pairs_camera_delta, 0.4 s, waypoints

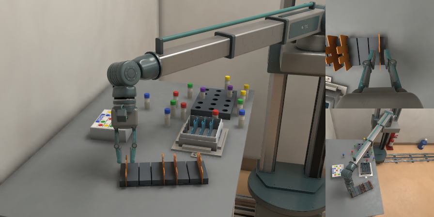R -101 133 1086, 2 100 4, -100 3 -5, 22. Base. Camera 635, 0 -91 -41

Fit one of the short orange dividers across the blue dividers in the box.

position x=+0 y=+1 z=+0 grip=-22
